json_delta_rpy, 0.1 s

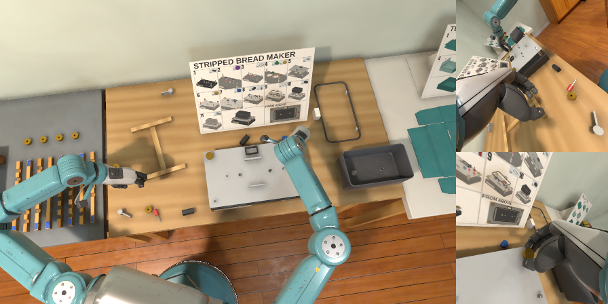R 708 -244 105, 0 0 -100, 90 -43 0, 22, tips 10 27 124, 24 64 125, 6 65 125. L 420 243 142, 0 0 -100, -44 90 0, 34, tips 16 -22 125, 24 -71 126, 6 -71 125. Base. Camera 268 -124 1195, 31 8 -95, 26 -97 0

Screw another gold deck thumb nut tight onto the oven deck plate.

{"right": {"grip": 0.38, "thumb": {"thumb_x": 2.0, "thumb_y": -1.4, "thumb_z": 0.8}, "index": {"index_x": 0.0, "index_y": -0.9, "index_z": 0.1}}}
